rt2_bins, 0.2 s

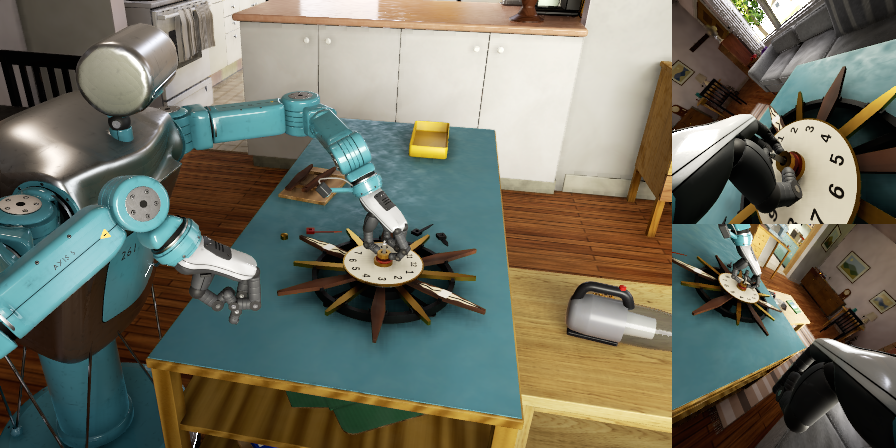R 499 -264 162, 0 0 -100, 91 42 0, 0, tips 21 44 80, 17 48 125, 6 43 74. L 668 121 56, -1 0 -100, -91 41 1, 10, tips 17 -29 106, 17 -65 108, 7 -44 64. Base. Camera 772 -872 655, -18 87 -47, 98 21 1

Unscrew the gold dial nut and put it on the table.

0 128 128 128 128 128 128 255 128 128 128 128 128 128 128 128 128 127 128 128 128 128 209 255 128 128 128 128 128 128 128 127 127 128 128 128
